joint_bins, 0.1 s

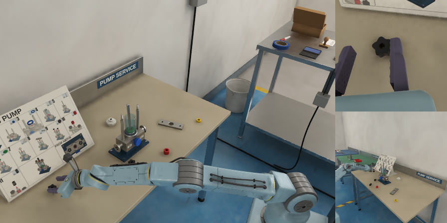R joints -31 72 -27 46 -10 -1 -141, 886 298 834, 91 17 -38, 18 -98 -1, 48. Torso joints 394. Base. Camera 220 840 1752, 32 -74 -59, -90 -42 5

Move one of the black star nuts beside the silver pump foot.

129 131 128 124 127 130 128 170 128 128 128 128
